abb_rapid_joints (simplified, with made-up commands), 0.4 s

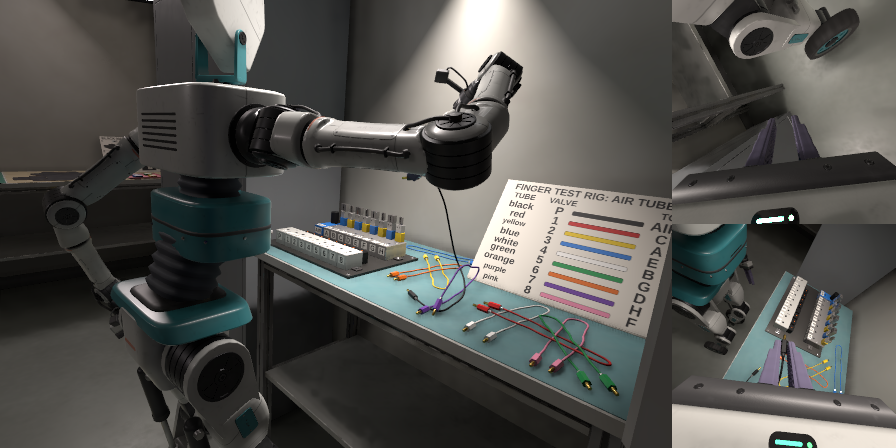R joints 71 82 -44 102 130 -96 105, 379 -307 1138, 6 65 -76, 96 18 23, 12. L joints -51 17 11 73 113 -27 -31, 63 372 513, 49 -19 -85, -77 36 -52, 30. Torso joints 376. Base. Camera -382 -810 1207, 70 68 -21, 71 -71 5
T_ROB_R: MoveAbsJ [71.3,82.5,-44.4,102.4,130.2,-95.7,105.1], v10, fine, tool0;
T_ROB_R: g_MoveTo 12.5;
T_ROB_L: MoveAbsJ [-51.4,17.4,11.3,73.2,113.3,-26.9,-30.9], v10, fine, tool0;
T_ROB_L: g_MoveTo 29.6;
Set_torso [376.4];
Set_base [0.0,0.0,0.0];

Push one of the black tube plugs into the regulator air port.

T_ROB_R: MoveAbsJ [82.2,79.6,-35.9,101.3,129.4,-102.2,112.6], v300, fine, tool0;
T_ROB_R: g_MoveTo 0.1;
Set_base [-0.1,0.0,0.0];
